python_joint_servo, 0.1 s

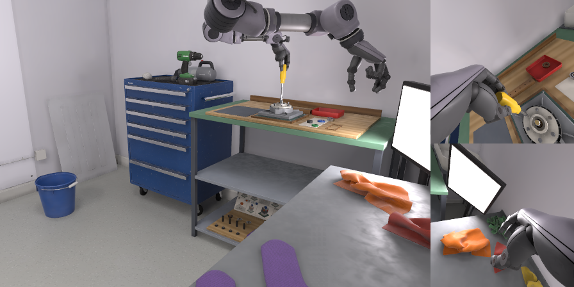R joints -21 28 114 11 -56 26, 380 -400 1120, 0 0 -100, 98 -17 0, 53, tips 15 13 124, 24 81 125, 5 81 126, -11 40 66, -27 38 59. L joints -6 22 98 -5 -65 52, 440 457 1111, 2 -3 -100, -74 -67 0, 21, tips 15 -25 124, 22 -61 126, 5 -62 125, -12 -43 55, -28 -40 51. Torso joints 795. Base. Camera -215 -1330 1243, 15 95 -29, 99 -16 1
right.servo_j([-0.374, 0.492, 1.998, 0.192, -0.984, 0.452])
right.gripper.move(0.053)
right.move_thumb(0.015, 0.013, 0.124)
right.move_index(0.024, 0.081, 0.125)
right.move_middle(0.005, 0.081, 0.126)
right.move_ring(-0.011, 0.040, 0.066)
right.move_little(-0.027, 0.038, 0.059)
left.servo_j([-0.105, 0.386, 1.712, -0.082, -1.136, 0.905])
left.gripper.move(0.021)
left.move_thumb(0.015, -0.025, 0.124)
left.move_index(0.022, -0.061, 0.126)
left.move_middle(0.005, -0.062, 0.125)
left.move_ring(-0.012, -0.043, 0.055)
left.move_little(-0.028, -0.040, 0.051)
torso.move(0.795)
base.move(0.000, 0.000, 0.000)

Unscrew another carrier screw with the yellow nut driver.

right.servo_j([-0.373, 0.489, 1.997, 0.188, -0.984, 0.451])
right.move_thumb(0.015, 0.012, 0.124)
left.servo_j([-0.177, 0.571, 1.750, 0.368, -0.923, 0.398])
left.gripper.move(0.007)
left.move_thumb(0.021, -0.064, 0.107)
left.move_index(0.020, -0.042, 0.117)
left.move_middle(0.005, -0.041, 0.113)
left.move_little(-0.027, -0.040, 0.051)
